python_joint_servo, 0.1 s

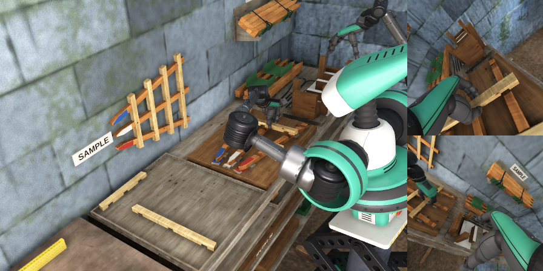R joints 101 89 -33 112 97 -109 24, 358 -399 345, 0 0 -100, 100 0 0, 96, tips 15 -12 123, 21 106 124, 4 106 125, -13 107 122, -28 104 102. L joints 113 10 -102 78 115 -47 -20, 513 -151 79, 2 1 -100, -16 99 0, 17, tips 14 -31 124, 23 -62 126, 6 -63 125, -10 -43 56, -22 -41 51. Torso joints 195. Base. Camera -322 1020 959, 62 -57 -54, -71 -70 -6
right.servo_j([1.759, 1.547, -0.571, 1.953, 1.696, -1.905, 0.421])
right.gripper.move(0.096)
right.move_thumb(0.015, -0.012, 0.123)
right.move_index(0.021, 0.106, 0.124)
right.move_middle(0.004, 0.106, 0.125)
right.move_ring(-0.013, 0.107, 0.122)
right.move_little(-0.028, 0.104, 0.102)
left.servo_j([1.977, 0.169, -1.780, 1.365, 2.004, -0.828, -0.341])
left.gripper.move(0.017)
left.move_thumb(0.014, -0.031, 0.124)
left.move_index(0.023, -0.062, 0.126)
left.move_middle(0.006, -0.063, 0.125)
left.move_ring(-0.010, -0.043, 0.056)
left.move_little(-0.022, -0.041, 0.051)
torso.move(0.195)
base.move(0.000, 0.000, 0.000)

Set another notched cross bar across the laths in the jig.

left.servo_j([1.981, 0.174, -1.789, 1.381, 1.989, -0.807, -0.322])
left.gripper.move(0.002)
left.move_thumb(0.017, -0.050, 0.118)
left.move_index(0.022, -0.052, 0.122)
left.move_middle(0.006, -0.052, 0.121)
left.move_ring(-0.010, -0.044, 0.055)
left.move_little(-0.021, -0.041, 0.051)
